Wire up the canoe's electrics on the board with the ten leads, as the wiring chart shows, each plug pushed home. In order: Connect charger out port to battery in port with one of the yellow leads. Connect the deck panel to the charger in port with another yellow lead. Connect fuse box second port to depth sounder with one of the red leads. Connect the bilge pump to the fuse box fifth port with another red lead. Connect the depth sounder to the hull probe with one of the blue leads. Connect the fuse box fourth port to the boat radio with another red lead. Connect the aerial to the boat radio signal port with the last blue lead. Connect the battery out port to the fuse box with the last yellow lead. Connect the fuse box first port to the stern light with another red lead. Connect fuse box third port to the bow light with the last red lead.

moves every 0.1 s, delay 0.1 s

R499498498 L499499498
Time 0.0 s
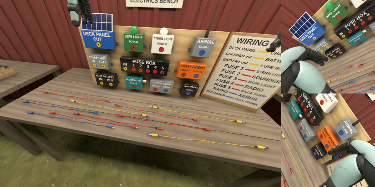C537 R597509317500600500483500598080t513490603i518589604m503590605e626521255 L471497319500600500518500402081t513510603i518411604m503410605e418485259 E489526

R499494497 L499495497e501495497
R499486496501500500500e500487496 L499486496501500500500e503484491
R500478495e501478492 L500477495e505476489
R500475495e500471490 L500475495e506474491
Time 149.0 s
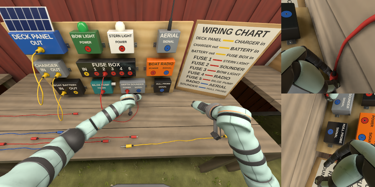C544 R575598333550571549430500572012t513522604i513557605m505537563e601610248 L490633382465571562413500451003t513473604i513452605m505463560e434595292 E500536

L499496487
L499494484m500500497
L500492483
L501489483500501500500
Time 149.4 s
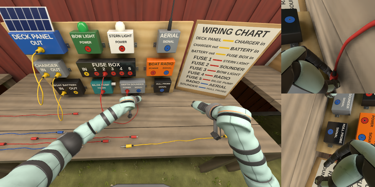C544 R575598333550571549430500572012t513522604i513557605m505537563e601610248 L490631376465571562413500451003t513473604i513452605m506463556e432598289 E500536

L501486483499502500500m500500498
L501482483499503500500e490499499
L501477483500503500500e489497500
L500472481500504500500m500499498
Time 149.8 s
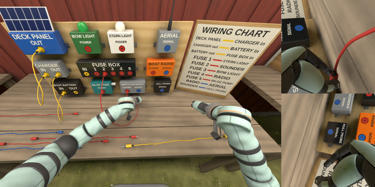C544 R575598333550571549430500572012t513522604i513557605m505537563e601610248 L491625369468571562411500454003t513473604i513452605m506463554e428599287 E500536

L498467479499506500500
L496463477499507499500
L495460475499507499500
L494458474498508500500
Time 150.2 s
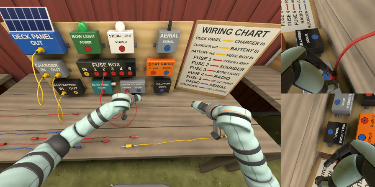C544 R575598333550571549430500572012t513522604i513557605m505537563e601610248 L490610360474572564407500462003t513473604i513452605m506462553e421598287 E500536

L494457474498508500500
L494457474499508500500
L494458475499508500500
L494462477498507500500
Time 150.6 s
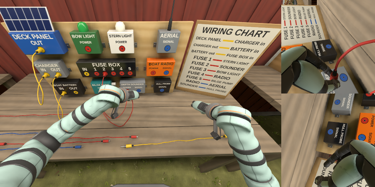C544 R575598333550571549430500572012t513522604i513557605m505537563e601610248 L488592349482573566403500474003t513473604i513452605m506462553e415592289 E500536

L495467481499506500500
L497476486499504499500
L498484491499503499500
L499491495
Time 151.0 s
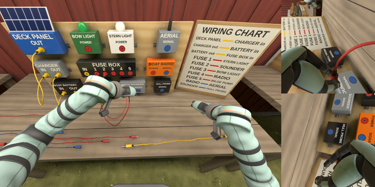C544 R575598333550571549430500572012t513522604i513557605m505537563e601610248 L487581341488574566402500482003t513473604i513452605m506462553e410584292 E500536

hold
hold
hold
L499499505500501500500
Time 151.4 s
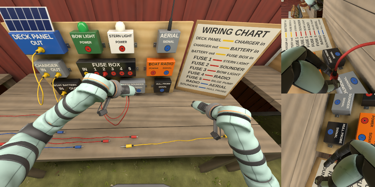C544 R575598333550571549430500572012t513522604i513557605m505537563e601610248 L487579341488574566402500483003t513473604i513452605m506462553e409583293 E500536

L499498512500503500500
L498498521499505500500
L498499529499507500500
L498499535500508500500
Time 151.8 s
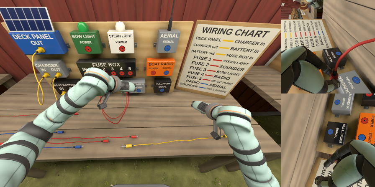C544 R575598333550571549430500572012t513522604i513557605m505537563e601610248 L486580348492575566401499488003t513473604i513452605m506462553e410582293 E500536

L498498536500507500500e511496508
L498498531500505500500
L499499524
L499498515500501499500
